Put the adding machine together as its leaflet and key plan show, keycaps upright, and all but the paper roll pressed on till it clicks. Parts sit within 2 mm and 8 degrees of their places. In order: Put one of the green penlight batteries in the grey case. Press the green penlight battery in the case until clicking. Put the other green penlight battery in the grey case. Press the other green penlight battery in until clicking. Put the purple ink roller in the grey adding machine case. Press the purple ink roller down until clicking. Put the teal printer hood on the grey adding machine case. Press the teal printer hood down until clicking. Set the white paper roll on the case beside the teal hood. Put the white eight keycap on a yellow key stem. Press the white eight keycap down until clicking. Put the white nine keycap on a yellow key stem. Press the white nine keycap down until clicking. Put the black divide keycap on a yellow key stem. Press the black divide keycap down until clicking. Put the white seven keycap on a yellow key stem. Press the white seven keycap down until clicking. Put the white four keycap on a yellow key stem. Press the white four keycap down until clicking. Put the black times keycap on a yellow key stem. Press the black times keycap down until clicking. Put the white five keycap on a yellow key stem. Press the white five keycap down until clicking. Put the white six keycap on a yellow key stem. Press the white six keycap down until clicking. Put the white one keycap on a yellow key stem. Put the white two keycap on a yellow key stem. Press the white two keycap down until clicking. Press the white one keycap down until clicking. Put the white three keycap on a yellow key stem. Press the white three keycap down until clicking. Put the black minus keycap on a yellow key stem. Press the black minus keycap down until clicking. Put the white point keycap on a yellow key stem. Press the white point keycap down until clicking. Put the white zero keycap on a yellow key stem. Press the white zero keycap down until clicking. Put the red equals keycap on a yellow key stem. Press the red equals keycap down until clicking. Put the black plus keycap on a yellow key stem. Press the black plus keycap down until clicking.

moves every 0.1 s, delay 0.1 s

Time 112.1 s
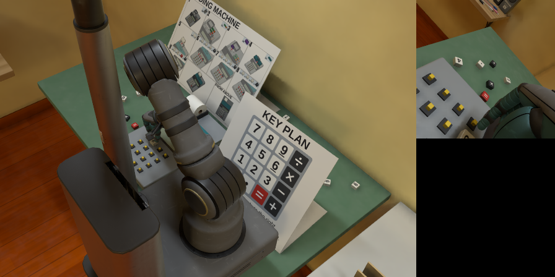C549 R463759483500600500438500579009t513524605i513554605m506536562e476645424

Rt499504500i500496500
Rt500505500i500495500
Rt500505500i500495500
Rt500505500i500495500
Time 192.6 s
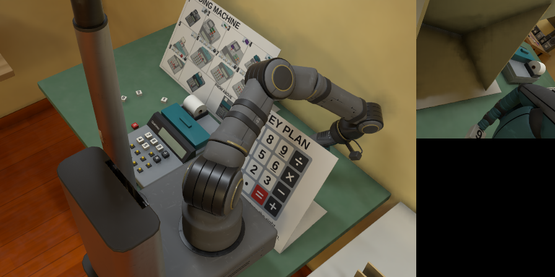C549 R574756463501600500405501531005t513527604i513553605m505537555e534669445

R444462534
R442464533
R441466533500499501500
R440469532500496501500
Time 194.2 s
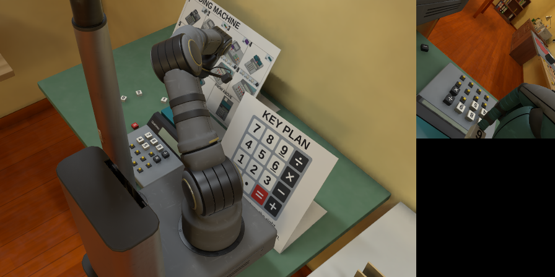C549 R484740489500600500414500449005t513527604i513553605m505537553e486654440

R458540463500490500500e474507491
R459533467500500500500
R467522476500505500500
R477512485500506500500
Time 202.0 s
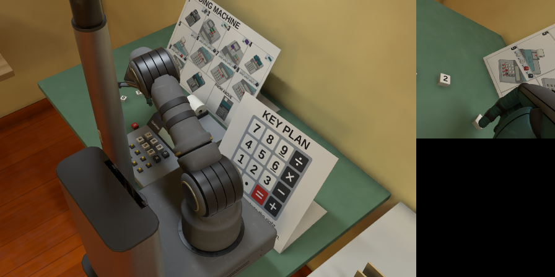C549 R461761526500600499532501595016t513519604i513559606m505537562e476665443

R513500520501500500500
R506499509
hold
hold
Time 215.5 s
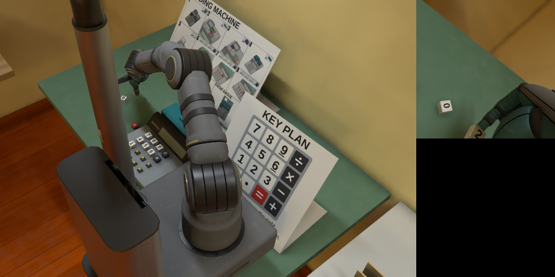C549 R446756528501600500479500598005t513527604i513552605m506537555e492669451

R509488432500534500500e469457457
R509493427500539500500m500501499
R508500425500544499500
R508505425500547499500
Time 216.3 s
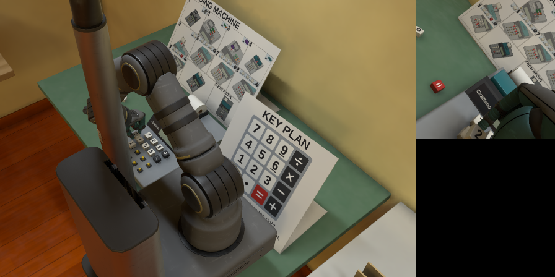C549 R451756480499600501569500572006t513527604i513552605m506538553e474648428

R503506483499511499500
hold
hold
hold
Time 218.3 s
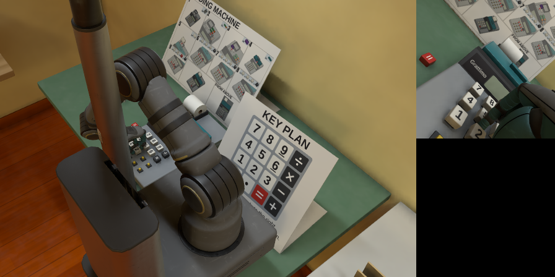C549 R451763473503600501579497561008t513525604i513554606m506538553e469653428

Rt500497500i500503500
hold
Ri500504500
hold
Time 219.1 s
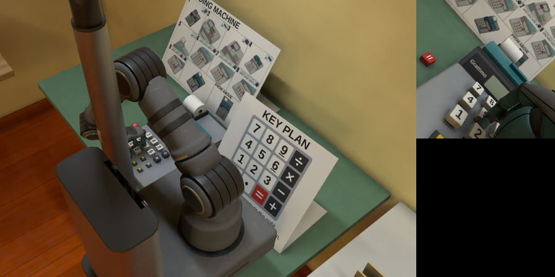C549 R451762473503600501579497561012t513522604i513556605m506538553e469653428

R502487501499500501500
R503488500499500502500
R503491501499500502500t500502500i500498500m499499510
R502497501499500502500t500505500i500494500
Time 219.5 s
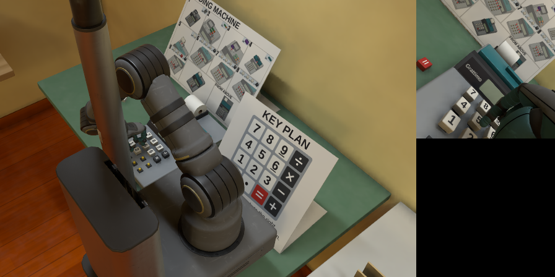C549 R452759474501600501579499561014t513522604i512560606m506538553e471650427

Ri501493500
R501501500t500504500i501493500
R501502499t500504500i501493500
R502502499i501493500
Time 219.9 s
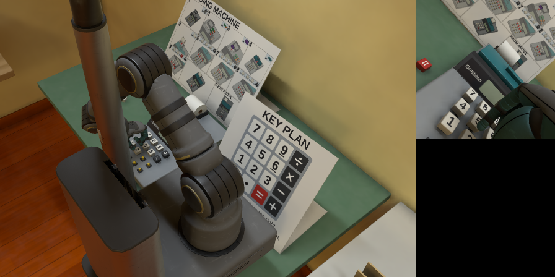C549 R452759474500600500579500561005t513527604i513553606m505536562e472650427

R501502500t500504500i501493500
R501503500t500504500i501493499
R501506500t500504500i501494499
R502510500t500504500i500496499
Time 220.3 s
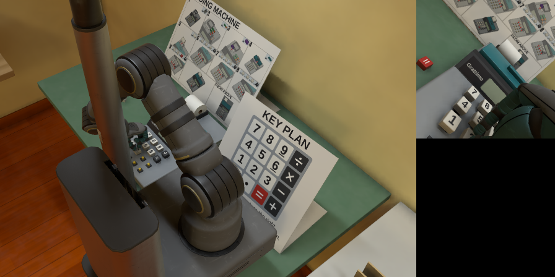C549 R452760474500600500579500561000t513531604i514545606m505537563e471650428

R502512500t500504500
R502512499
Rt501505498i501496499m500500499
Rt501507497i501493497m500500497
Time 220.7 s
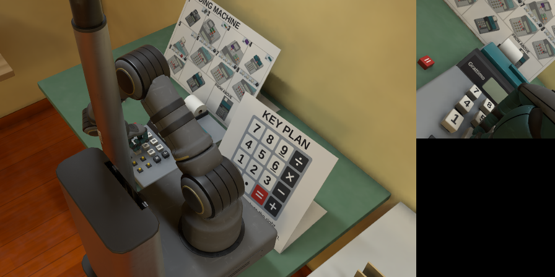C549 R452761474500600501579500561000t512533605i514543605m505537563e471651428

hold
Ri501494498m500500497
R501509499m500500497
R501502500
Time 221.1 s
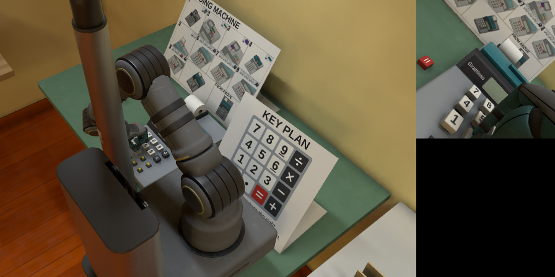C549 R452761474500600501579500561000t512531604i514542605m505537559e471651428

R499493501
R495486507m500500499
R490481513t501509498i501494498
R488485515t501510497i501493497m500500498
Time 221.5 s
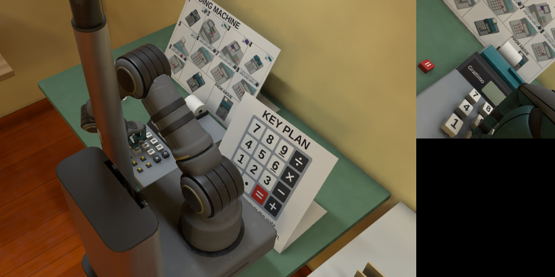C549 R451758475500600500579500561000t512533604i514541605m505537557e471650428

R489490513t501511497i501491497
Rt502512496i502490496m501500498
R498498503t502512496m501500498
Rt502508498i501495498m500501498
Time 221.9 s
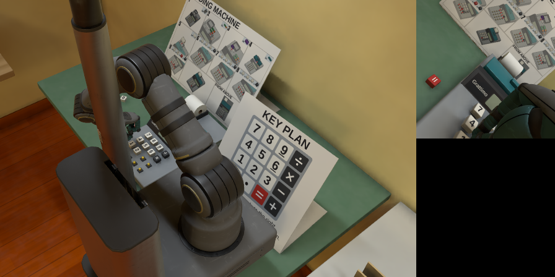C549 R447755479500600500579500561000t512534604i515540605m505537555e471651429

Rt501504500i498500500m500500501
Rt501503499i498501500m500500504
Rt501503499i500502500m500499506
Rt501505499i501499500m500500505
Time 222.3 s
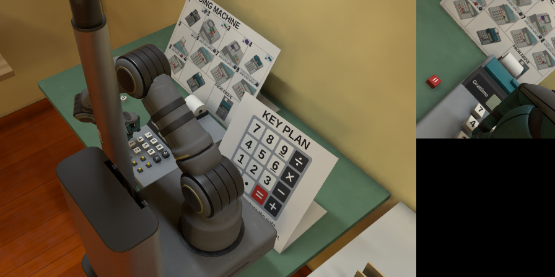C549 R447755479500600500579500561000t512533605i514542605m506537557e471651429

Rt501504499
hold
Rt501506498i500497499
Rm500500499
Rm500500498
hold
Rm500500498
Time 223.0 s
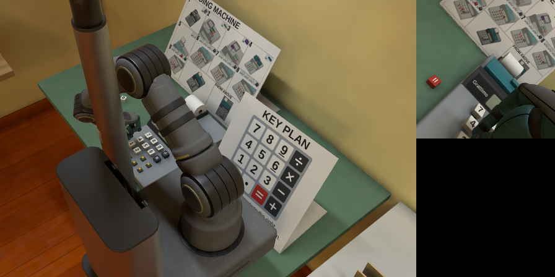C549 R447755479500600500579500561000t512535605i515543606m505537559e471651429

R502498500t501502499i501499499m500500499
Rt501496499i500505500m500500502
R502504500t500491499i499510500m500500504
R503513500t500496500i499506501
R503516501t500502500i500497500
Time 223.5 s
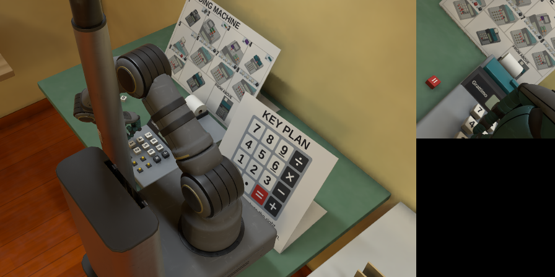C549 R447755480500600500579500561000t512532604i515547605m505537560e471651429

R502513501t500502501i500496500
R501507500t500503500i500493499
R501505499t500503500
R502508499t500504500
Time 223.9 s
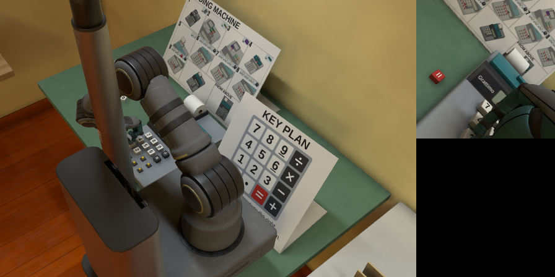C549 R447760480500600500579500561000t512531604i514546606m505537562e470654430

R502513500t501504500i500498499
R502514500t501503499i500496499
Rt501507497i501492497m500500498
R502514500m500500497
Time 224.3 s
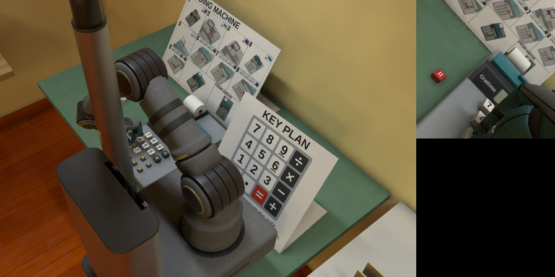C549 R447761480500600501579500561000t512533605i514544605m505537562e469655430

hold
Rm500500497
R501512499t502508498
R502502499499499499500t502505499i501497499m500500499
R505489500t501496500i499507501m500500502
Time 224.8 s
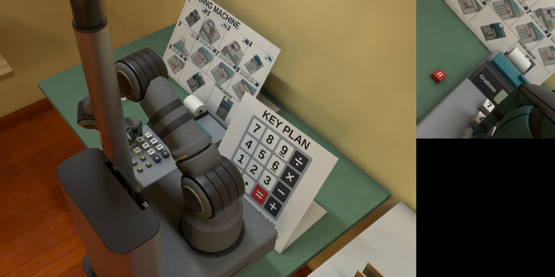C549 R447761480499600501579500561000t512532604i514542605m506537558e469655431

R515471504500497499500t501489500i499516500m500500504
R527453507500495500500t500487500i498516500m500500504
R541446509500492500500i499512500
R550447511500491500500
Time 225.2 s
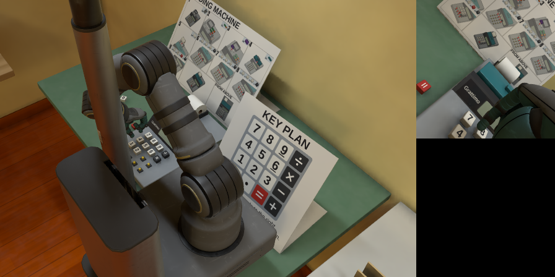C549 R453750481500600500576500565011t513523604i513556605m506537562e474648427

R556451513500490499500
R559454513500490499500
R562458513500489500500
R564461513500490500500
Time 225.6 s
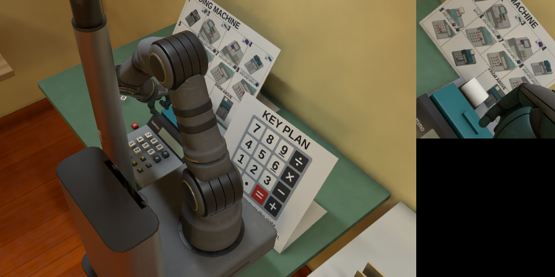C549 R473732486500600500567500574016t513519604i513559606m506537562e490635417

R567465513500490500500
R568468512499490499500
R570472511500490499500
R571476510500491500500
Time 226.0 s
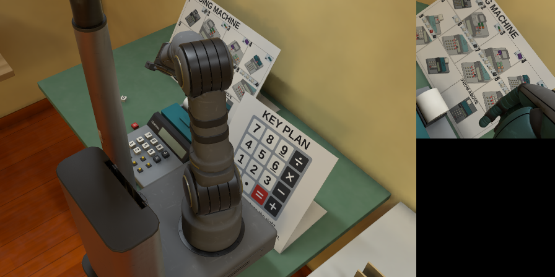C549 R497720491500600500557500582016t513519604i513559606m506537562e501629406

R573483510500491500500
R574489509500492500500
R575498508500493499500
R574507506500495499500
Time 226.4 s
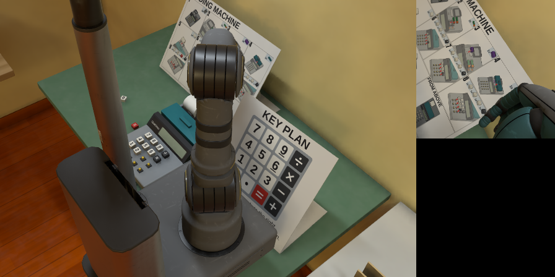C549 R523714494499600500548501588016t513519604i513559606m506537562e506628402

R571520504500496499500
R567531503
R561543502501500499500
R554552501501502499500
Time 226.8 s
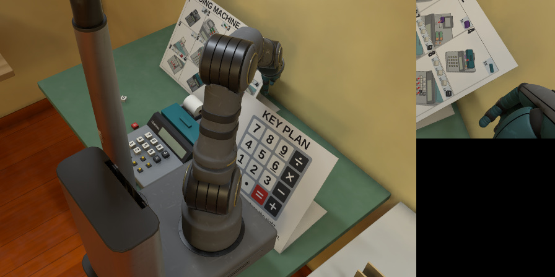C549 R548722496500600499545501589016t513519604i513559606m506537562e511631410

R545560501501504500500
R538565501500504500500
R531564502500504500500
R524560502500504500500
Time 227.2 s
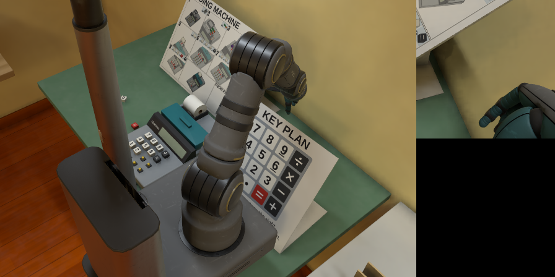C549 R564743496500600499549501587016t513519604i513559606m506537562e525639423

R517548502501503500500
R510534501501502500500
R504518501
hold
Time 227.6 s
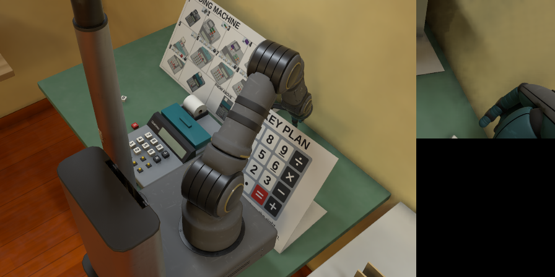C549 R571760497500600500552500585016t513519604i513559606m506537562e534650431

R500502500
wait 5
R500499499
hold
hold
hold
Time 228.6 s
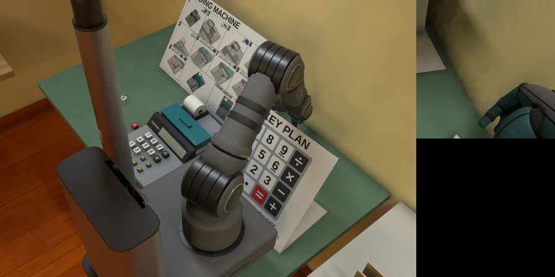C549 R570761497500600500552500585016t513519604i513559606m506537562e535651432

R500511500
R500522499
R500526499
R500522499
R500515500
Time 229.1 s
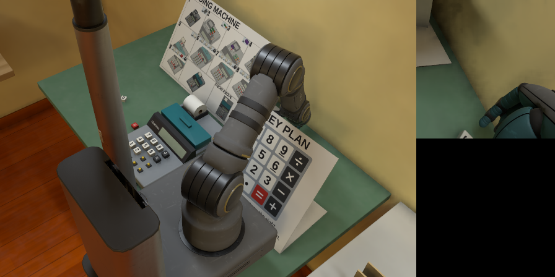C549 R570767497500600500552500585016t513519604i513559606m506537562e537655435

R500509500t500503500i500496500
R501505500t500505500i500494500
hold
Rt500504500i500494500
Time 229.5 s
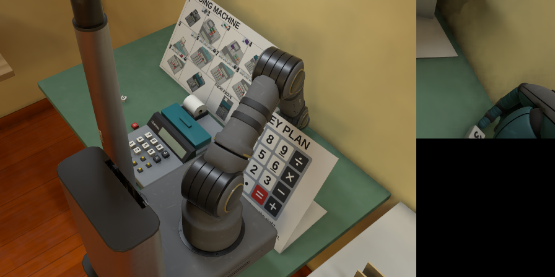C549 R570771497500600500552500585013t513521604i513556606m506537562e538658436

Rt500504500i500494500
Ri501494500
Rt500502499i500496498
R500500499t500506498i501493497m500500498
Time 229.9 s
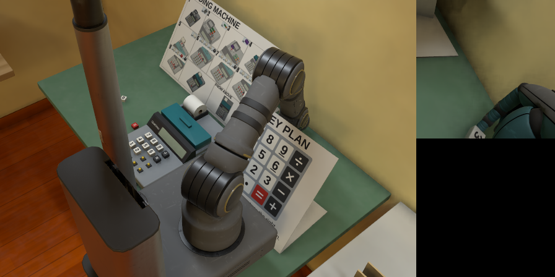C549 R570771497500600500552500585008t513524605i513552606m506537562e538658436

Rt501511497i502490496m500500497
hold
R500498500t501511497m500500497
R500490500i501490497m500500497
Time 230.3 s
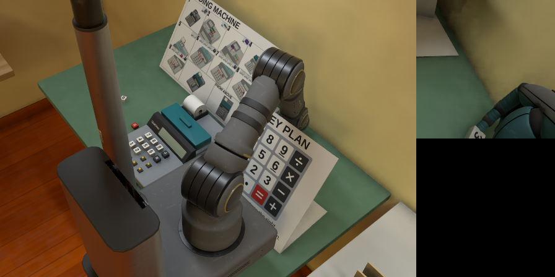C549 R570771497500600500552500585007t513525604i513550605m506537560e538658436

R500478500
R499457500
R496440501500499500500m500500498
R492427503500497500500
